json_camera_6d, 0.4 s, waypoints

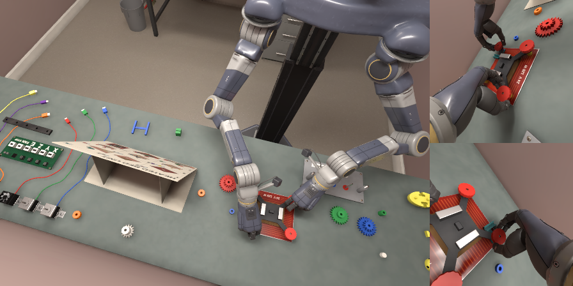R 126 291 841, -4 46 89, 20 87 -45, 35, tips 15 22 124, 24 72 125, 6 72 125, -9 40 59, -21 39 54. L 301 219 887, -3 47 88, 75 -57 33, 35, tips 15 -21 124, 23 -71 125, 6 -71 125, -9 -40 60, -21 -39 54. Base. Camera 921, 3 -47 -88
{"right": {"position": [0.126, 0.291, 0.841], "rotation": [0.979, -0.161, 0.125, 0.200, 0.871, -0.448], "gripper": 0.035, "thumb": [0.015, 0.022, 0.124], "index": [0.024, 0.072, 0.125], "middle": [0.006, 0.072, 0.125], "ring": [-0.009, 0.040, 0.059], "little": [-0.021, 0.039, 0.054]}, "left": {"position": [0.301, 0.219, 0.887], "rotation": [-0.656, -0.677, 0.335, 0.754, -0.569, 0.328], "gripper": 0.035, "thumb": [0.015, -0.021, 0.124], "index": [0.023, -0.071, 0.125], "middle": [0.006, -0.071, 0.125], "ring": [-0.009, -0.040, 0.060], "little": [-0.021, -0.039, 0.054]}, "base": [0.000, 0.000, 0.000]}

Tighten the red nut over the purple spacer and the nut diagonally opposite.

{"right": {"position": [0.127, 0.292, 0.841], "rotation": [0.878, 0.436, -0.197, -0.477, 0.768, -0.427], "gripper": 0.021, "thumb": [0.017, 0.039, 0.120], "index": [0.023, 0.063, 0.123], "middle": [0.006, 0.064, 0.123], "ring": [-0.010, 0.041, 0.057], "little": [-0.021, 0.040, 0.052]}, "left": {"position": [0.303, 0.219, 0.887], "rotation": [-0.022, -0.883, 0.469, 0.999, -0.005, 0.037], "gripper": 0.021, "thumb": [0.016, -0.036, 0.121], "index": [0.022, -0.063, 0.123], "middle": [0.006, -0.062, 0.122], "ring": [-0.010, -0.040, 0.059], "little": [-0.021, -0.041, 0.052]}, "base": [0.000, -0.001, 0.000]}
